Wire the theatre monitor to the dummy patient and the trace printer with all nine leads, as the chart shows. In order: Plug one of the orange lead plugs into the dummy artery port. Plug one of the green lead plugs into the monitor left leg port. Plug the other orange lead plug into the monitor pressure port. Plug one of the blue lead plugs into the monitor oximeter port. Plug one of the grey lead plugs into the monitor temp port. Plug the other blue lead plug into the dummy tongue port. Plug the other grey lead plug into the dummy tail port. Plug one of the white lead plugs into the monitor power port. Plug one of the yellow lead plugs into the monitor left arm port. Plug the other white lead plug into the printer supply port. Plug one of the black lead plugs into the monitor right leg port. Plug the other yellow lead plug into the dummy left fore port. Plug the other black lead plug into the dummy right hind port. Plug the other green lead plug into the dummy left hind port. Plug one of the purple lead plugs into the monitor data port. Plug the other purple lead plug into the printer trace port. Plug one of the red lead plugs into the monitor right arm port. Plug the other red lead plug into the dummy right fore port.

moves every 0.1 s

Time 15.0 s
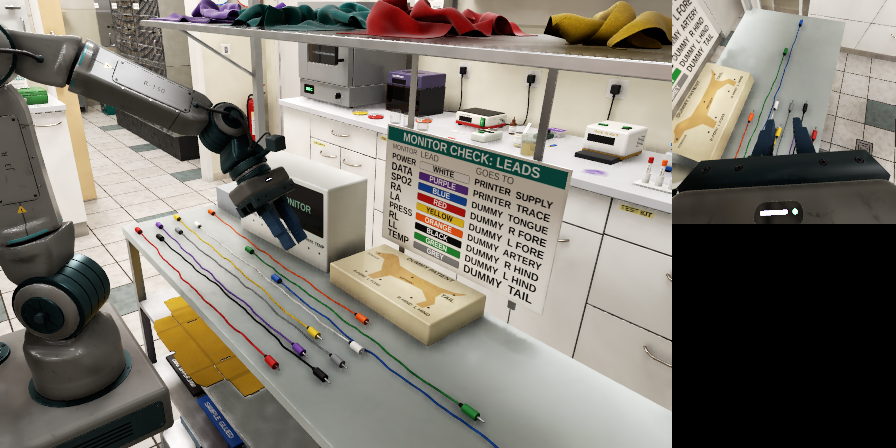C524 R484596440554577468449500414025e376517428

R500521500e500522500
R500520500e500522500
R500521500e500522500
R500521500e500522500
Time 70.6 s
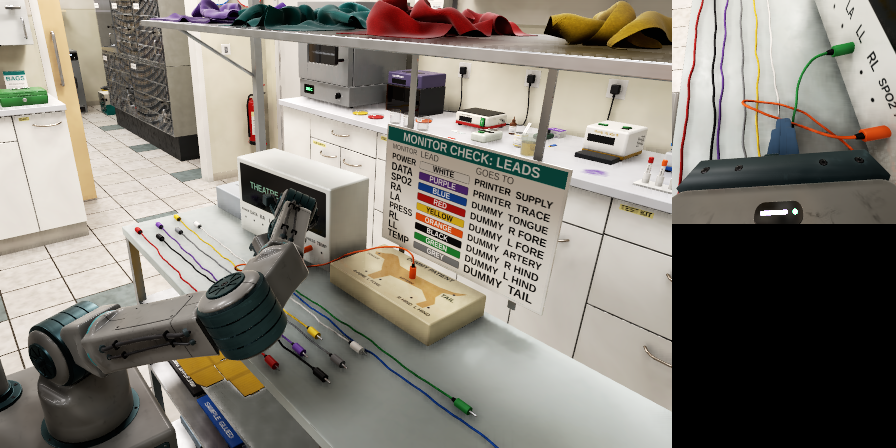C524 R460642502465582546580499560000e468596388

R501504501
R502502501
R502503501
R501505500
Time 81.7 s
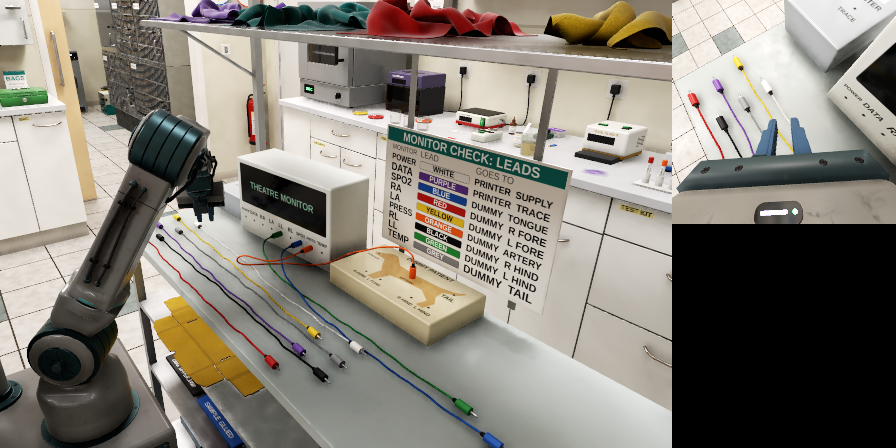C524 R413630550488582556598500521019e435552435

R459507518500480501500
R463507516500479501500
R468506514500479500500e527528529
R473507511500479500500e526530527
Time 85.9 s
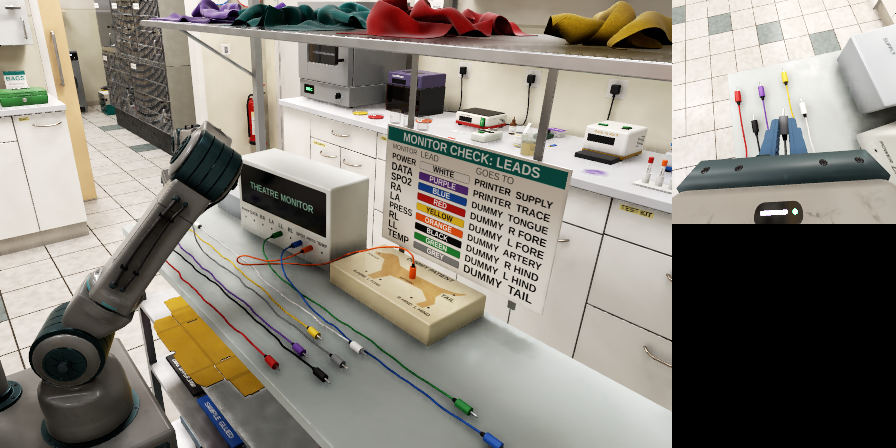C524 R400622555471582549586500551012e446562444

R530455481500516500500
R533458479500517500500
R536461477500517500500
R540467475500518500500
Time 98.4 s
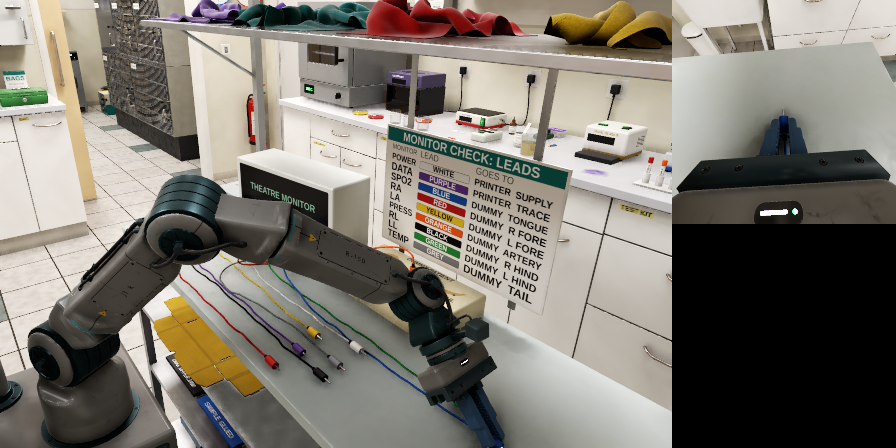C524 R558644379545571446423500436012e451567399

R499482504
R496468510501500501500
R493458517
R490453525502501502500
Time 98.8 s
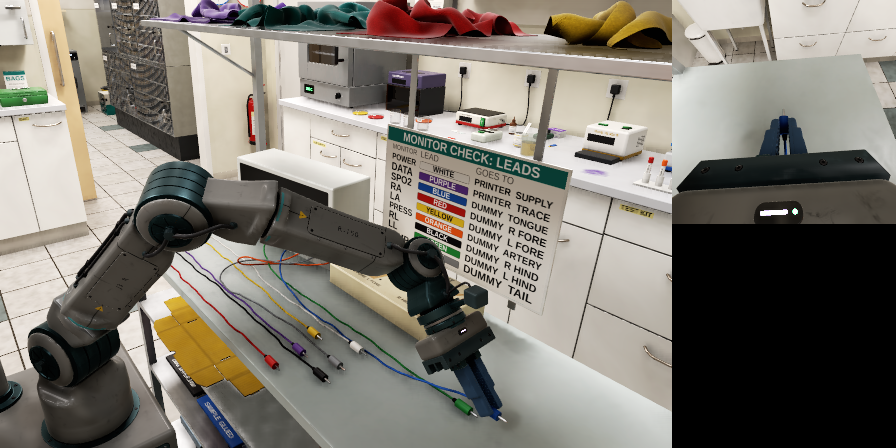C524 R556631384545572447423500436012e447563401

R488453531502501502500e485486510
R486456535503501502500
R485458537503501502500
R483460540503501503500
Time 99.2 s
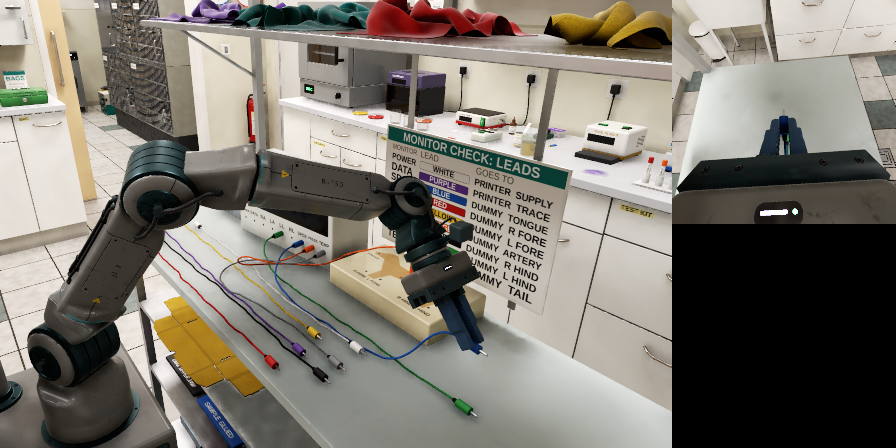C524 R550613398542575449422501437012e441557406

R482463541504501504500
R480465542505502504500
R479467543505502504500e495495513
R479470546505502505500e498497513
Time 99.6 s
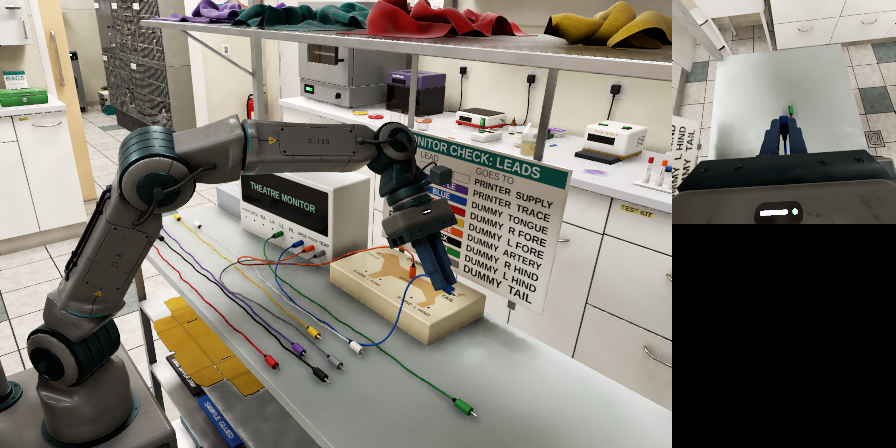C524 R542599415537580453421500439012e437554413

R479473546506502505500e501499514
R478476549508503506500e503500516
R476480551509503507500e505503516
R476484553511504508500e509505517
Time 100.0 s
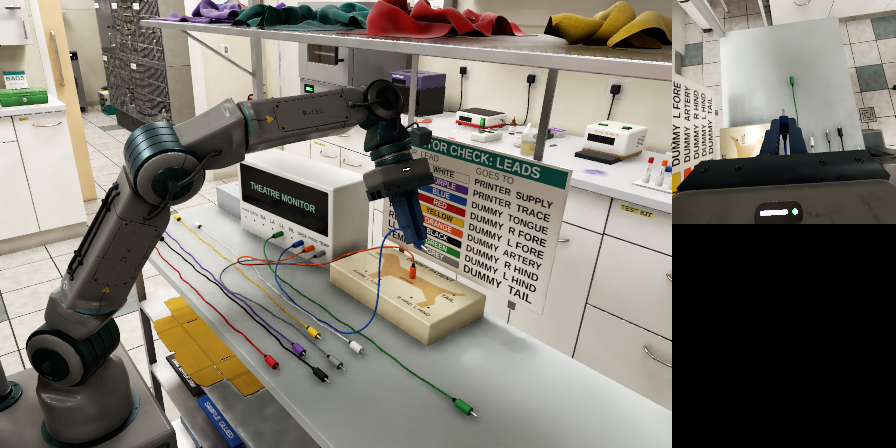C524 R533590435528588461419500442012e438554419

R476489554512504509500e512508517
R478495554514505510500
R480501553516505510500
R483507551517506510500
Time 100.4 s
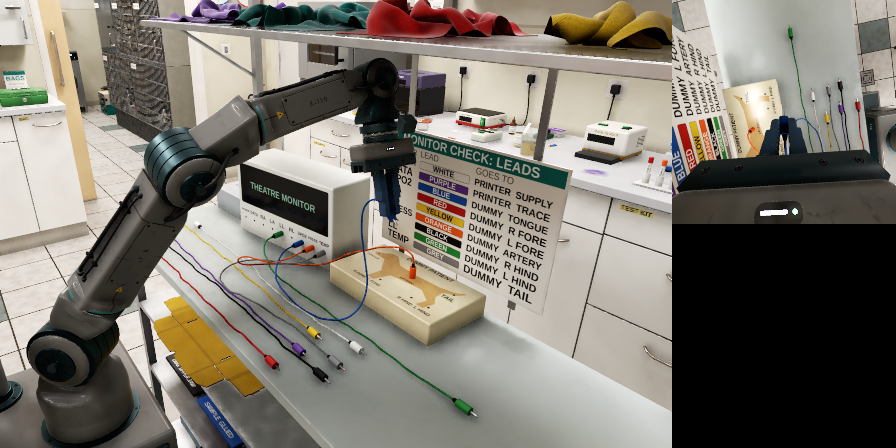C524 R525588454515596476415500447012e443557426

R486511547517506510500
R490515543517505510500
R493517540517505510500
R495515532515505508500e513510496
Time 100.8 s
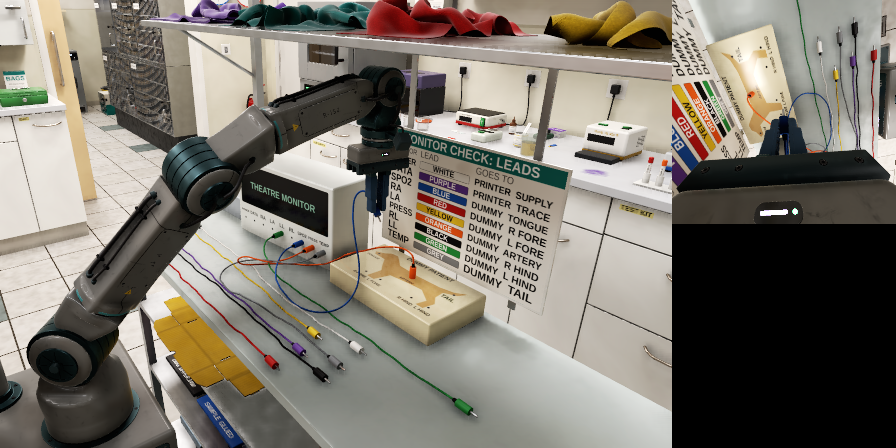C524 R520594474499600501411500454012e448561429

R498512522511504506500e509508495
R499508513508502503500e505504494
R499507511507501503500
R499507511506502503500
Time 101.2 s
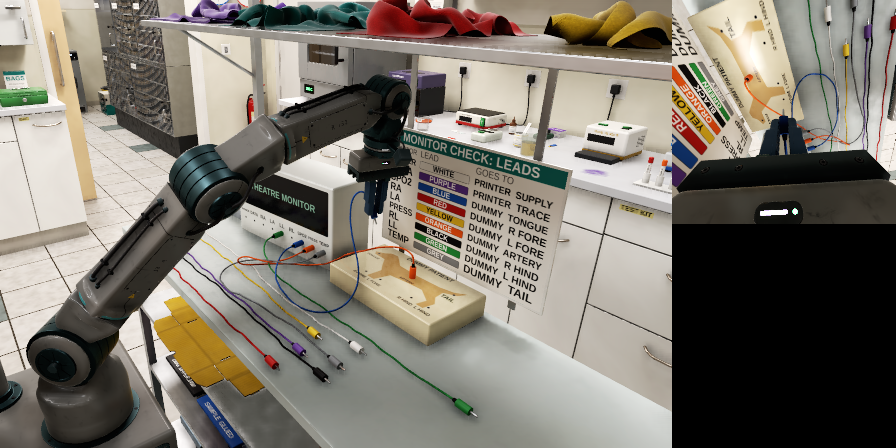C524 R519597480494599513410500457012e451564427

R500508511506502503500
R500511516509503503500
R501517522513504505500
R503523527517505507500
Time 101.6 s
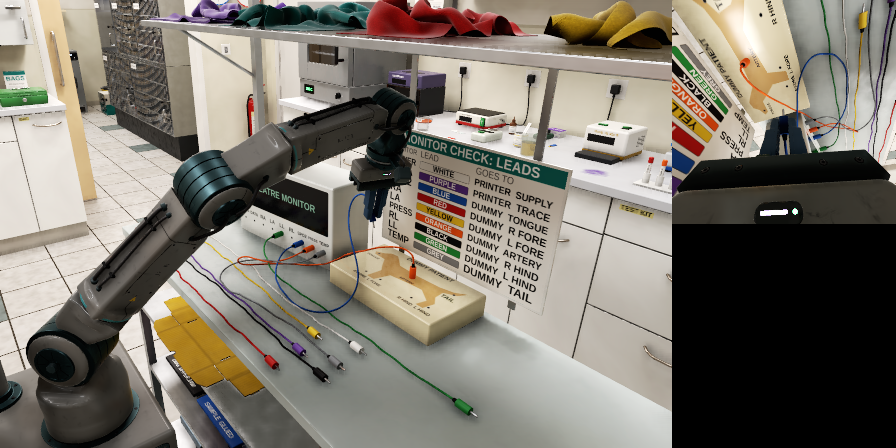C524 R520602486491597524408501461012e453566425

R505525529518505508500
R505522524516505506500
R504516517512503504500
R503510511508502502500
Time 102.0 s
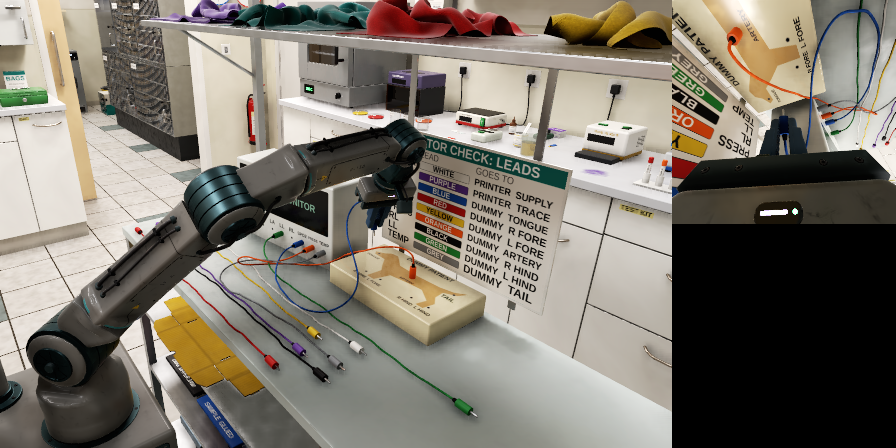C524 R521611496484588546406500467012e458570421

R502508509507502502500
R502509509506502502500
R503509508506502502500
R505513512509502503500
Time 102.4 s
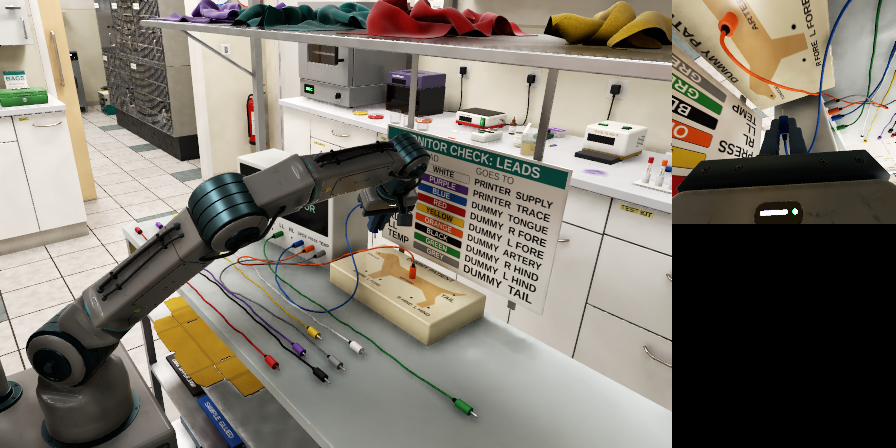C524 R523614500483583553405501469012e460572419

R507521518513504504500e514518488
R508522518513504504500e515520487
R506515511509503503500e510513491
R503507506505501501500e505506496
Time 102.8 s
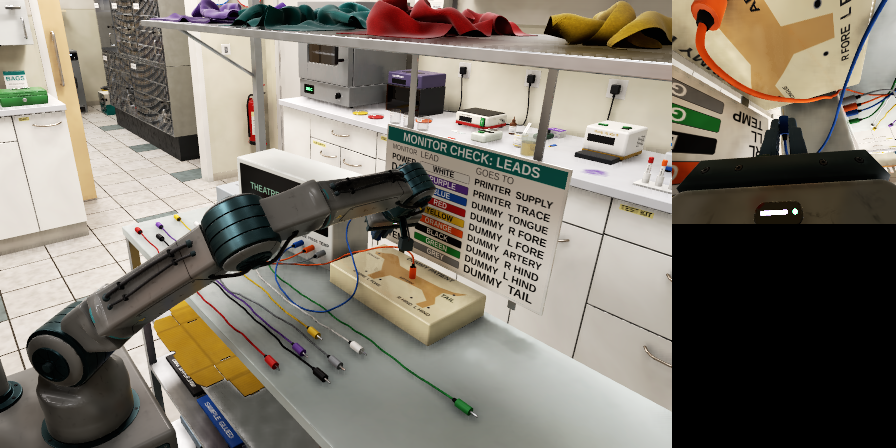C524 R525622506482573566404500474012e465578415

R502506503503501500500e503504497
R501506503502501501500
R501506503502501501500
R501504503502500500500
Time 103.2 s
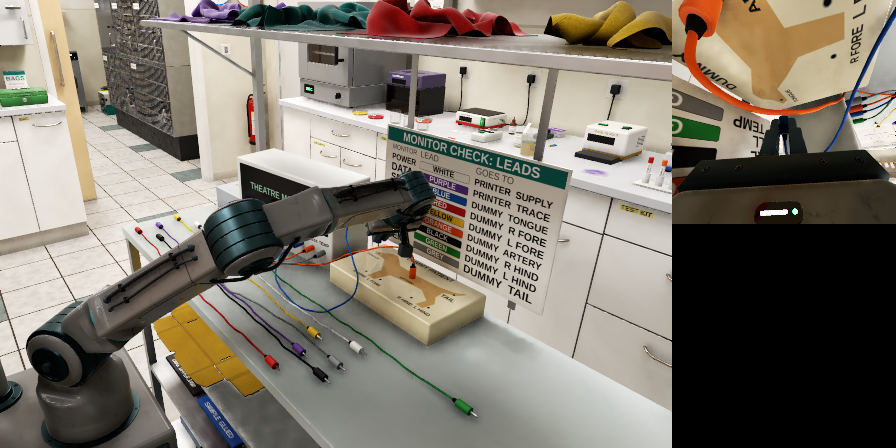C524 R526624507482571568403500474012e466580414

hold
hold
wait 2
R500501499
R501503498501500501500
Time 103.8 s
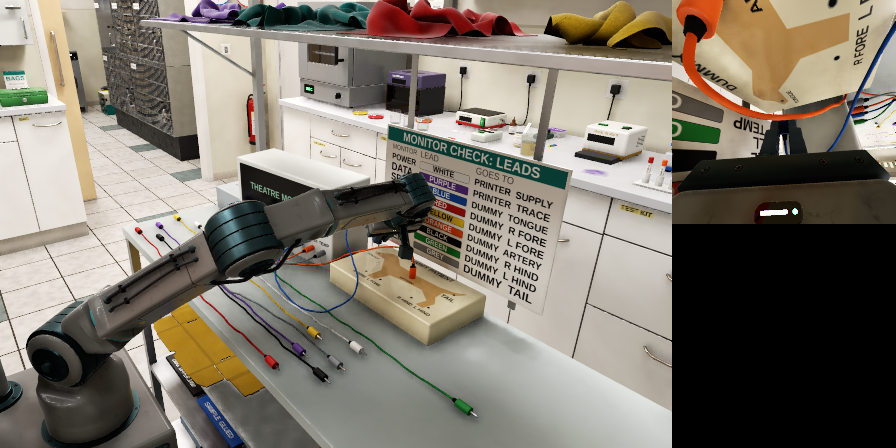C524 R526625507482571569403501474012e466581413

R501504497
R501505497502500501500
R500505498
R500506498
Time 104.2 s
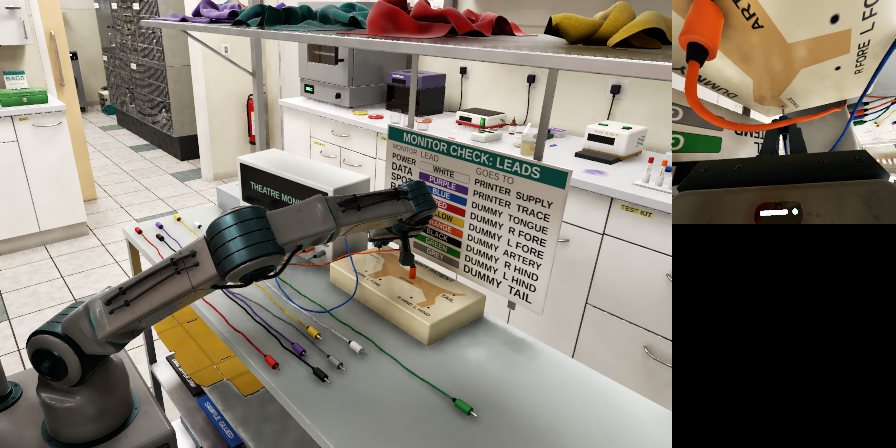C524 R526627506481569570403500474012e467582412

R500506499
R500506499
R500507500
R500508501
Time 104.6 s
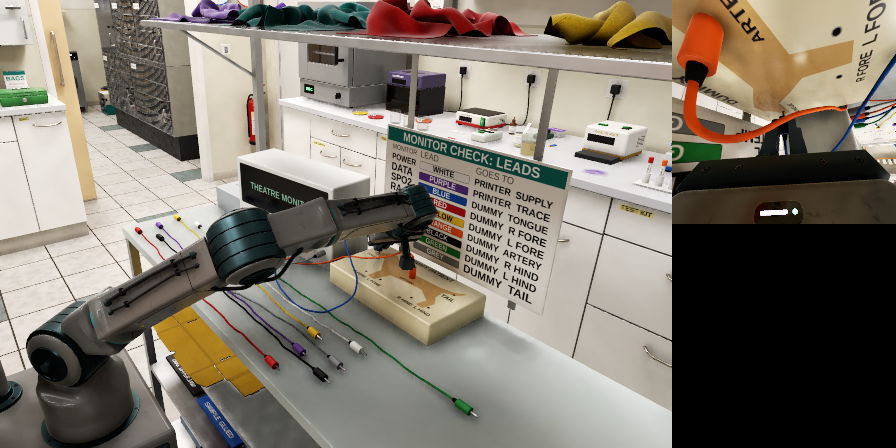C524 R526628505482569570403500474012e467582411

R500508501
R500508501
R500509501
R500511501
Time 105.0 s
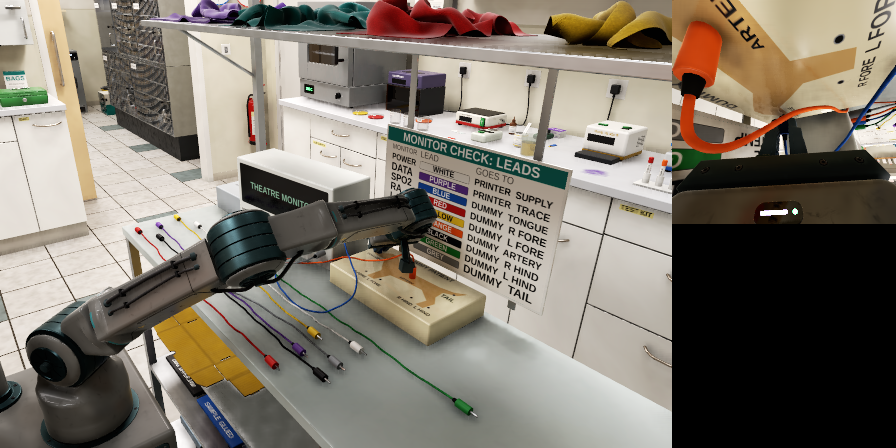C524 R526630505482568571403501474012e467583411

R500513501
R500513501
R500514501
R501501501500500500500
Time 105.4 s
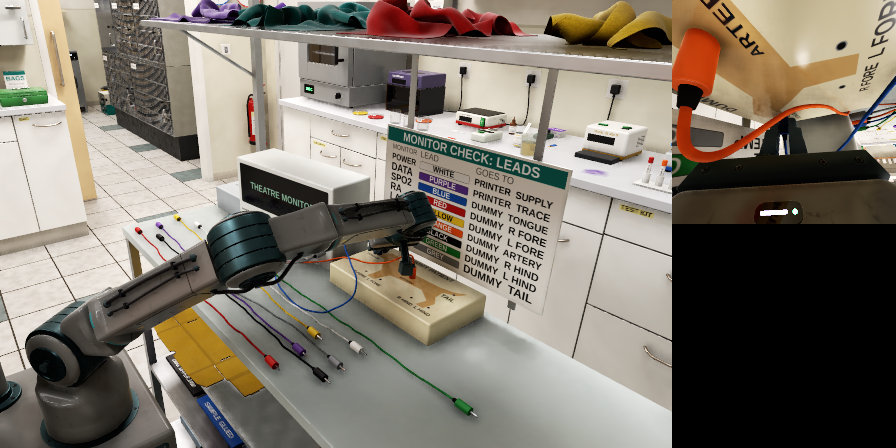C524 R526631505482568571403501475012e467583410

R500501501499500500500
hold
R500501501499500500500
hold
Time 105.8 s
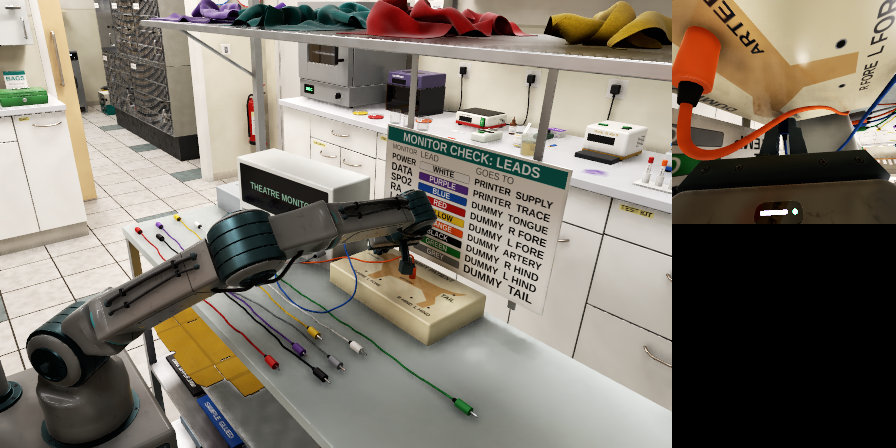C524 R526631506481569570403500474012e467583411

hold
R499502501
R499503501
hold
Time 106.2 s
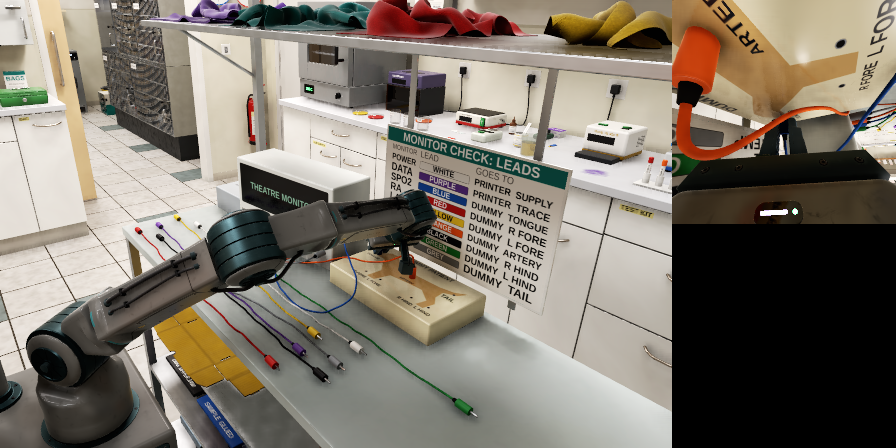C524 R526631505482568571403501475012e467583411

hold
R500501501
R500499501
R500498501
hold
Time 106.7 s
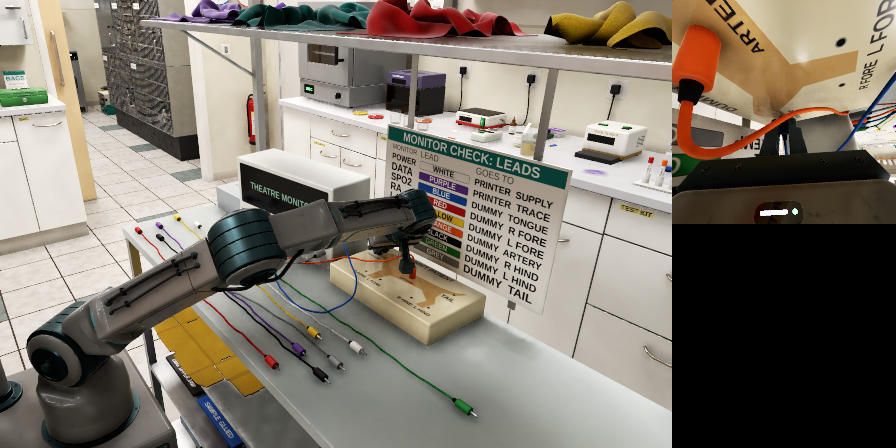C524 R526631506481569570403500474012e467583411

R499498501500500500500
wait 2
R500500500
hold
R500500500500500500500
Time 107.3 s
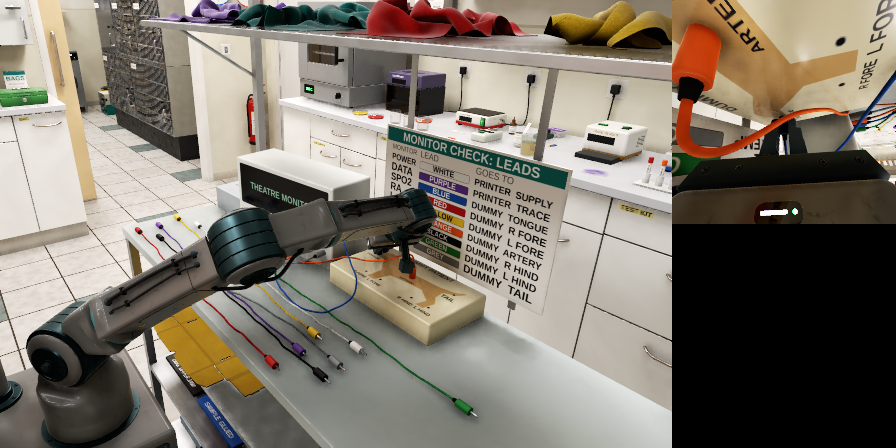C524 R526631506481569570403500474012e467583412

hold
R500500500500500500510
hold
hold
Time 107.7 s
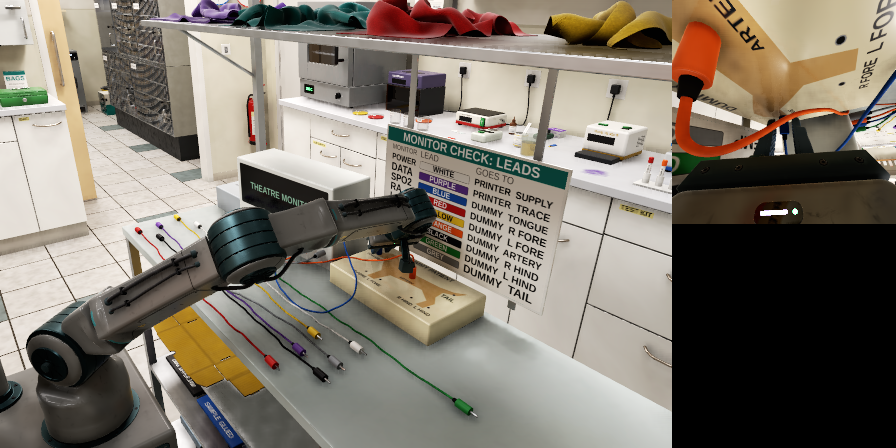C524 R526631506481569569403500474022e467582412

hold
R501496497
R502488489
R503479482498500499500
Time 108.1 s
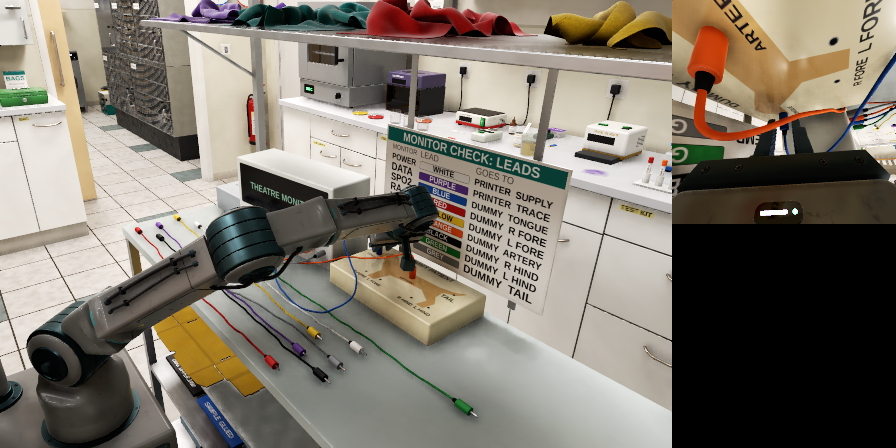C524 R527629504481569570403500474022e466582411

R501475481492498497500
R498475483485495496500
R494478484482494495500
R494482480481494494497
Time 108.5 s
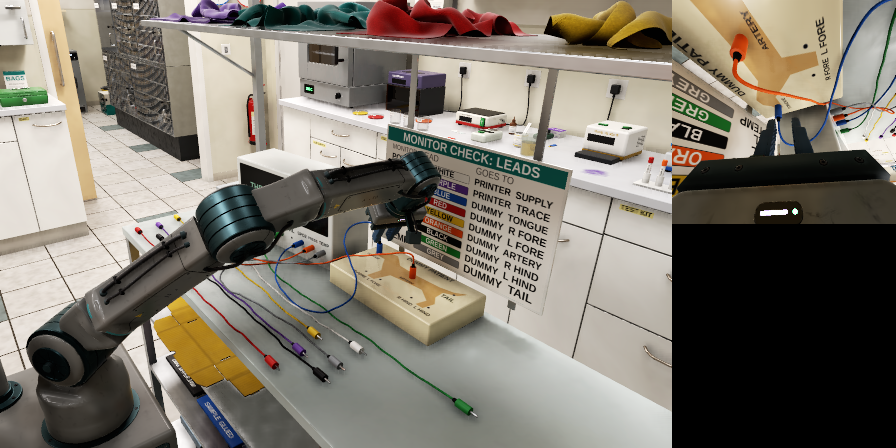C524 R526618496482582554405500469022e462576416

R493485476481494493500
R492487472481494493500
R490490465482494493500e483482501
R489493458482494493500e479480494
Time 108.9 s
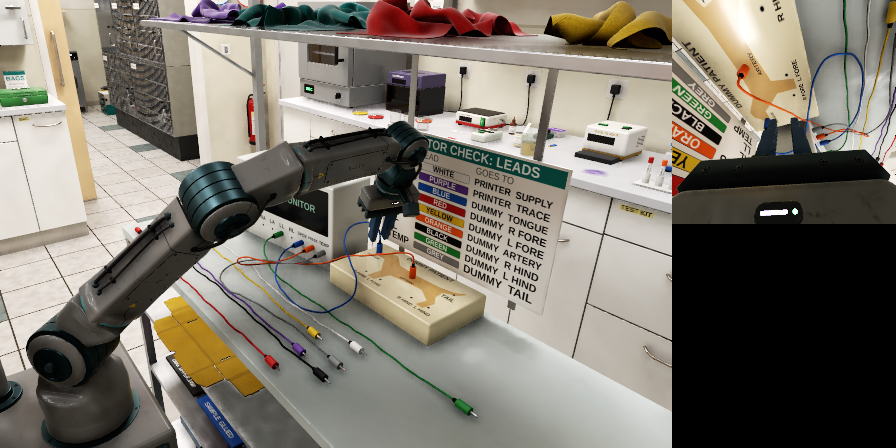C524 R522613483488595530408500461019e456568420

R488498450482494492500e474477488
R487503446482494492500e469474486
R487509445482494492500e467475486
R488514448482494491500e467477490
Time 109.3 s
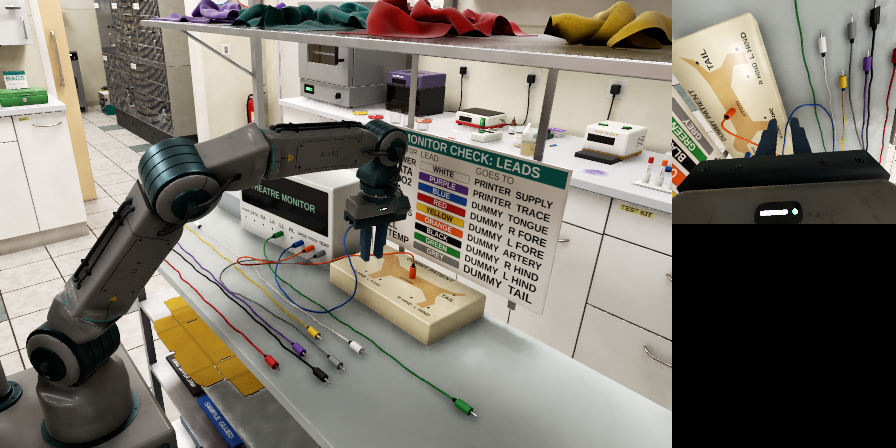C524 R517615462498600505412500453019e445558414

R489518453483494491500
R491517461485495492500
R494513474489496494500
R496509485492497495500
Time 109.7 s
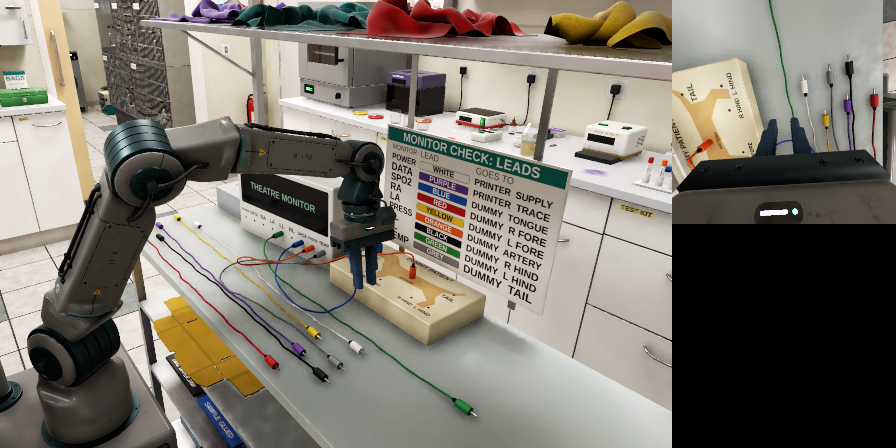C524 R514622448508599487415500447019e434552413

R497507489494498496500
R498506490494499497500
R498506490494499497500
R498508489493497495500
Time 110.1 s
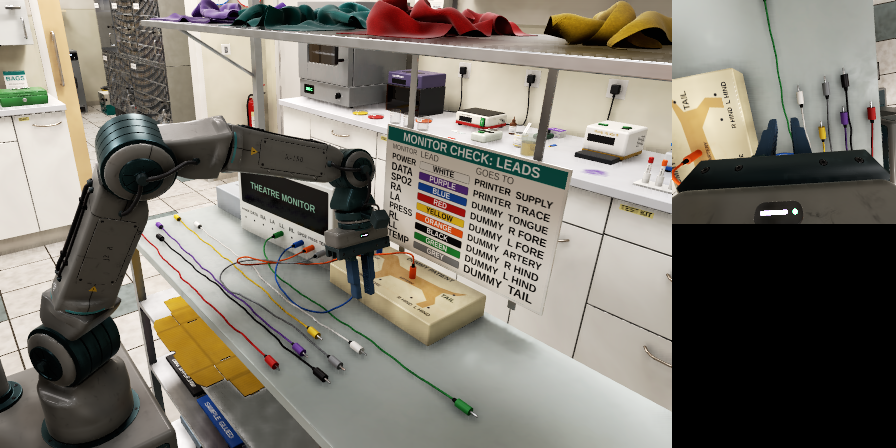C524 R513624444514597479416500445019e430550414

R496514483490496492500
R495519478486495490500
R494521478484495489500
R496521482485495489500
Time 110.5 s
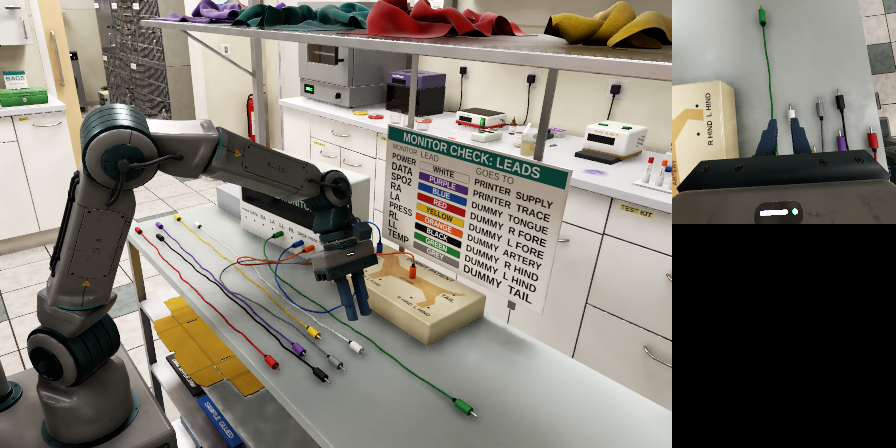C524 R512631437526590465420500440019e424547417

R498520486489495491500
R499517490493497494500
R500509495496498497500
R500503499
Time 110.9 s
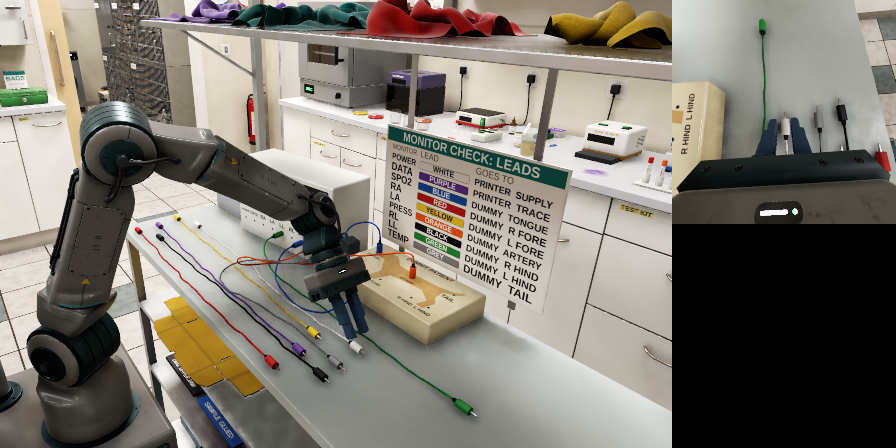C524 R511637433537582456423500436019e423546419

R500500501500500500500
hold
R500500500
R504500494500501500500e504502495
R509500488
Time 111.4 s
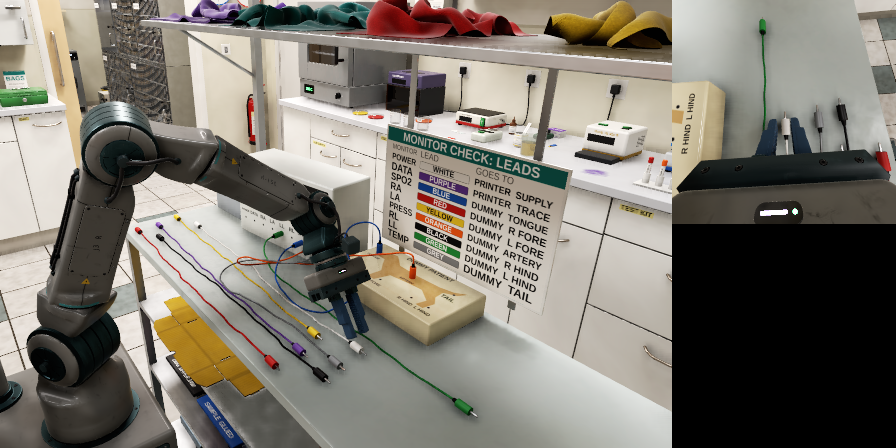C524 R511637432536582456423500437019e423547418

R511501484500502500500
R510501486
R506501491
hold
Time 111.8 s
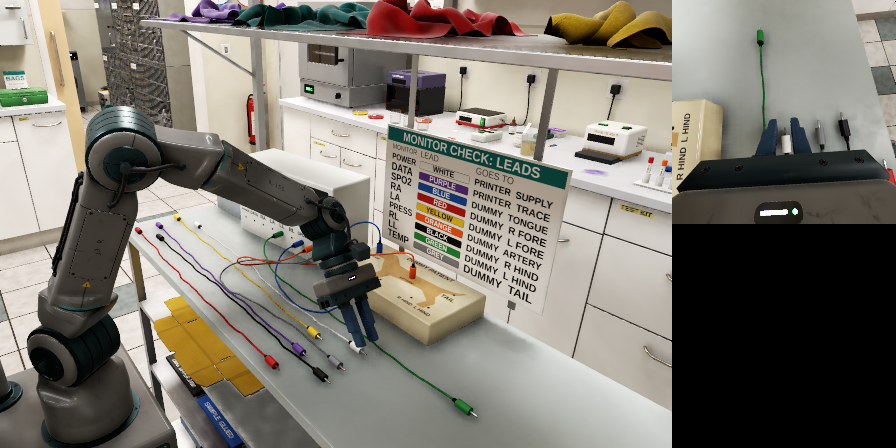C524 R515638427535582455422500438019e426548416

hold
hold
hold
R500501500500500500490
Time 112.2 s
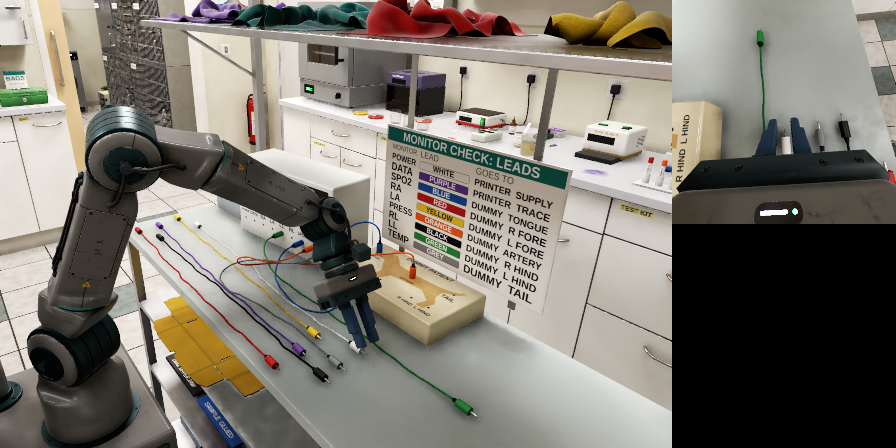C524 R515638427535582455422500438019e426548416

R501502498
R503504497
R503504496
R503505497
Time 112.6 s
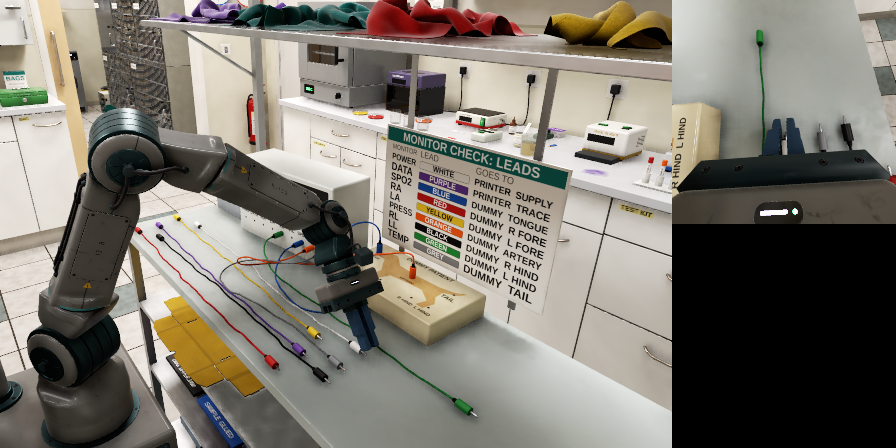C524 R516639426535582455422500438007e427548416

R502504497
R503504497
R503504496499500500500
R502505497
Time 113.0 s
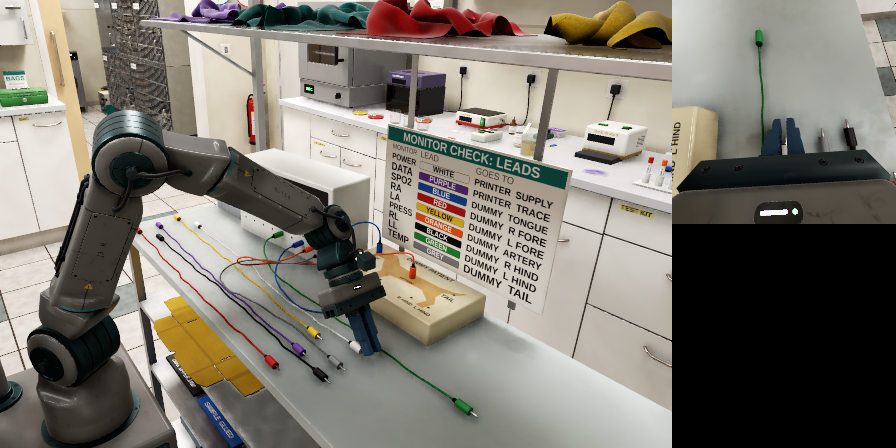C524 R517641424535582455422500438007e428549415

R501506499
R500506500
R500506500
R500506500
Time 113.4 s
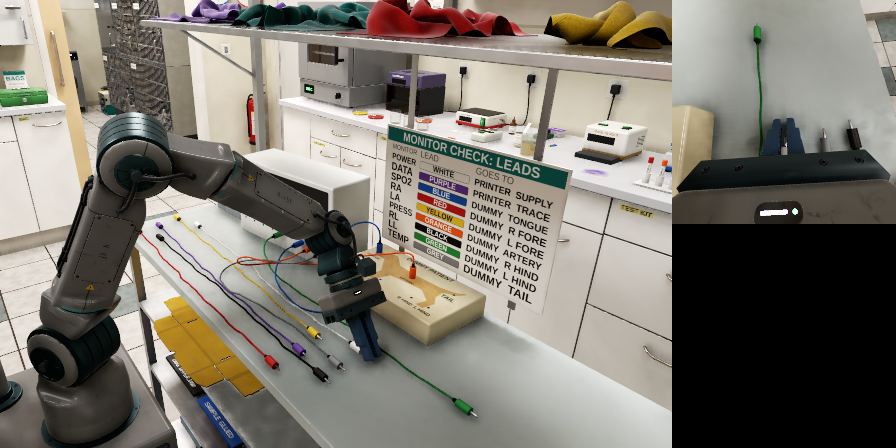C524 R517643424535582455422499438007e430550415

R500506500
R500506500
R500500500
hold
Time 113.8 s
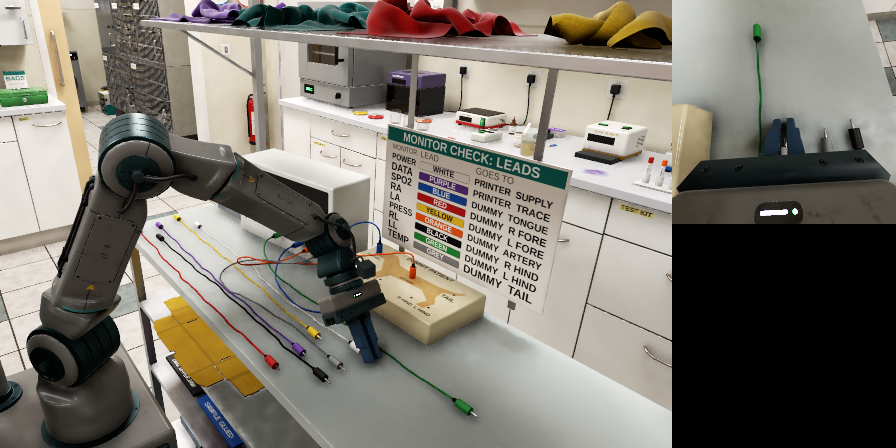C524 R517644424536582455422500438007e430550415

hold
hold
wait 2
R500500500500500500514
hold
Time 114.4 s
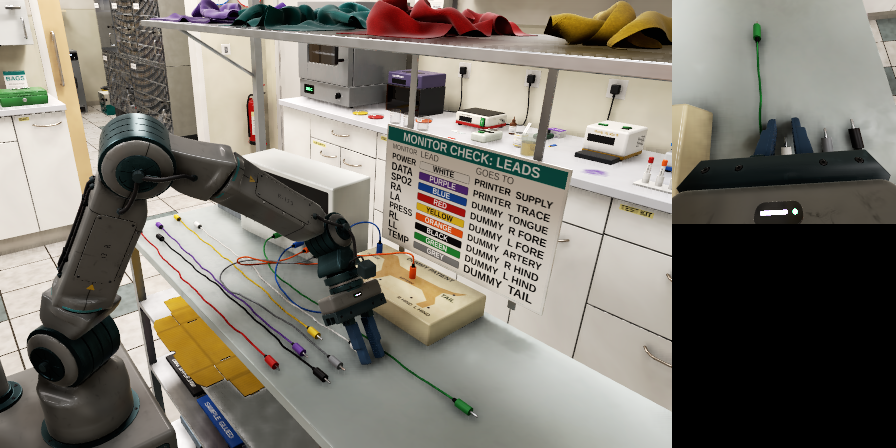C524 R518644424535582455422500438021e430550415

R499500500
R494500507
R486500516
R482500522501500500500
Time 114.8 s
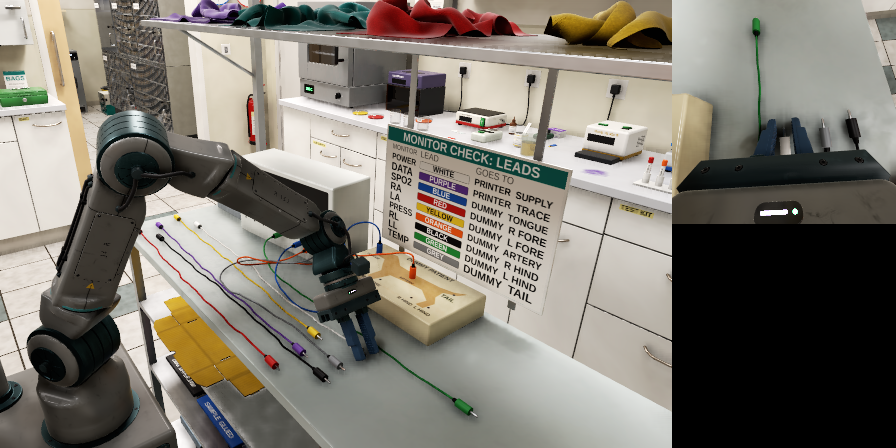C524 R515644427536582455421500438022e429549417

R483500521
R490500513
hold
hold
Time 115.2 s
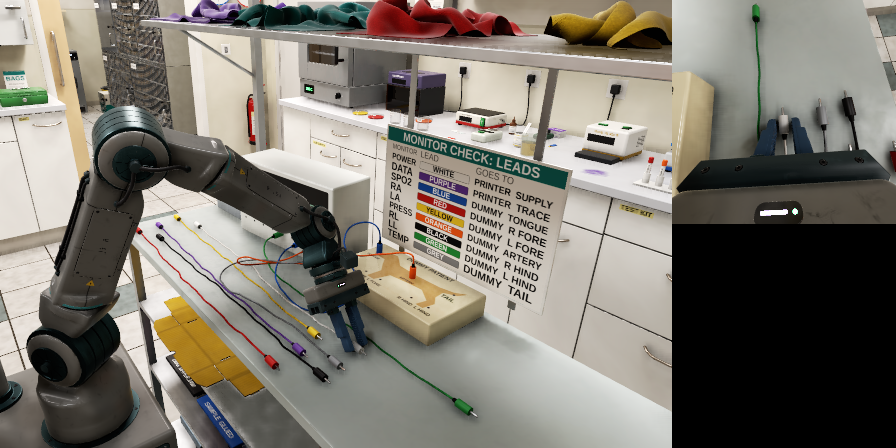C524 R511644433536582455422500438021e427548419

hold
hold
R500500500500500500479
hold
hold
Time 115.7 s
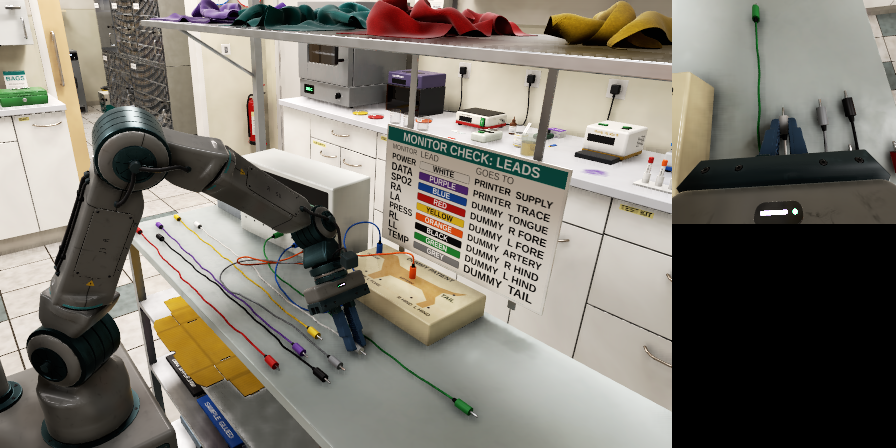C524 R511644432535582455421500438012e427548419

hold
R499496500
R499484502500499500500
R498469505500497500500
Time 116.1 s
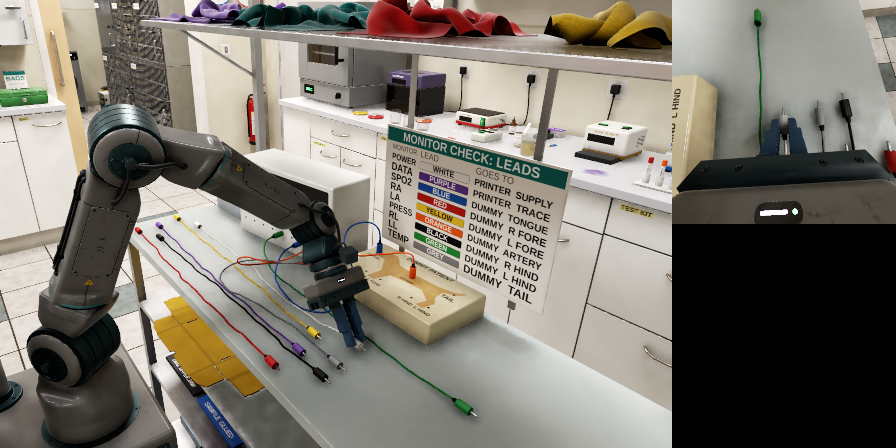C524 R510642433536582455422500438012e425547419

R495456510500494500500
R492448514500491500500
R490445520500489500500
R488446524500487500500
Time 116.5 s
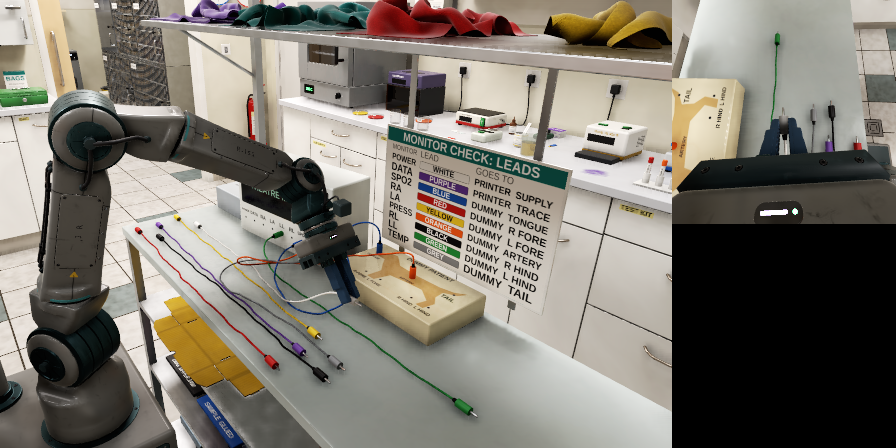C524 R507620439542582461431500428012e411543422

R486448528500485500500
R483450531500483500500
R481454534500482500500
R480457538500482500500
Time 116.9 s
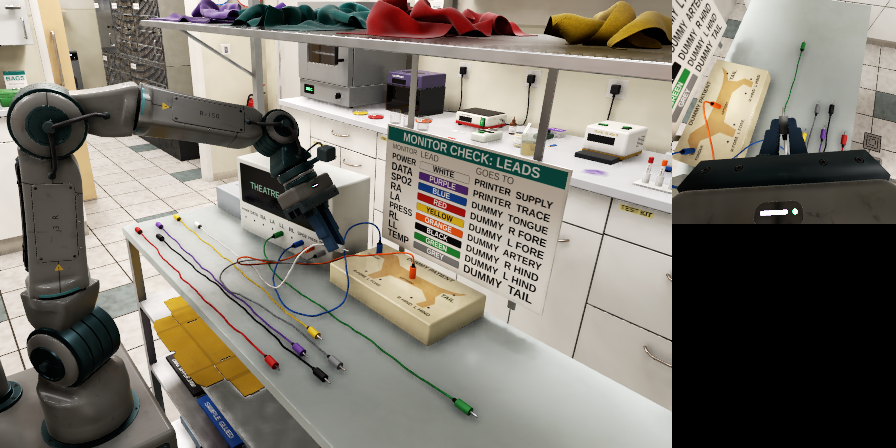C524 R500600452550582472450500413012e395540428

R477461541500481500500e468500513
R475466544500480500500e470501512
R472472547500480500500
R471478550500479500500
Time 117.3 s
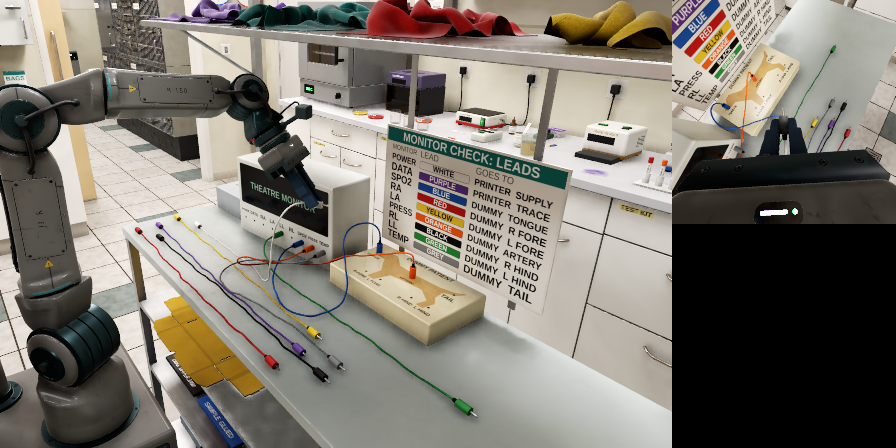C524 R490587470556582486475500403012e383540432

R469486552500479500500
R468493552500480500500
R467500552500480501500
R466506552500481501500
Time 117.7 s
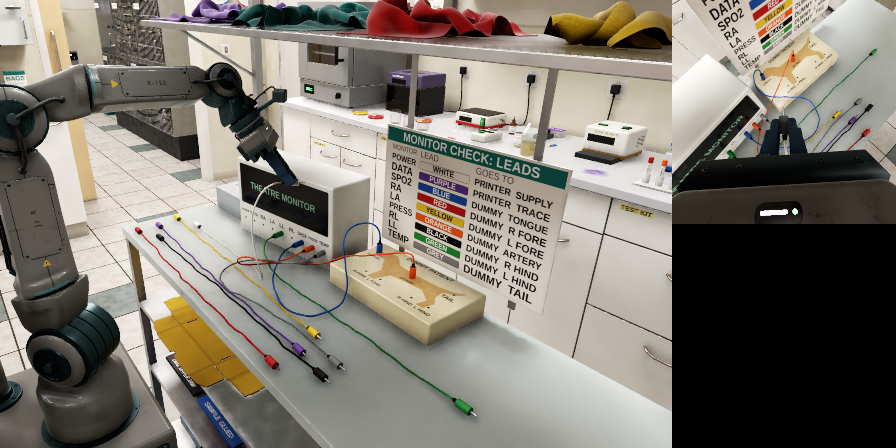C524 R477584491557582502504500400012e377541432

R466512551501482500500e495501501
R466517550501483500500e498500501
R467522547500483500500e504499500
R468526546500484500500e511498500
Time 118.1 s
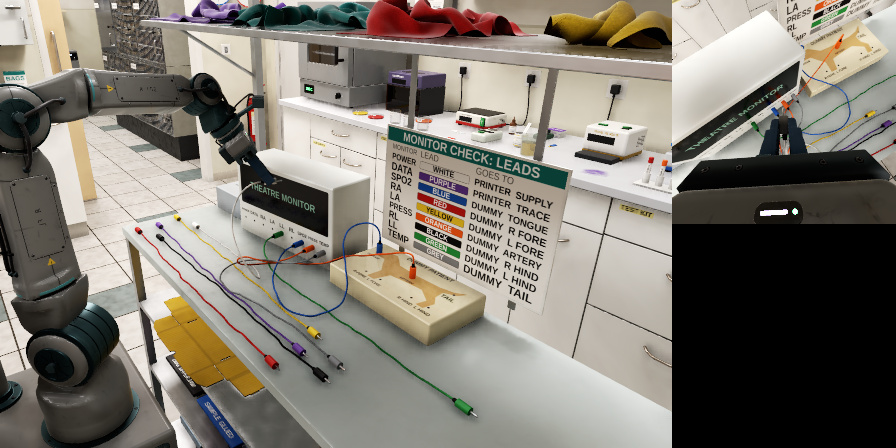C524 R463592511556582515527500404012e377541432

R469529544500485500500
R469532543500486501500
R469535541500486501500
R470535540501486500500
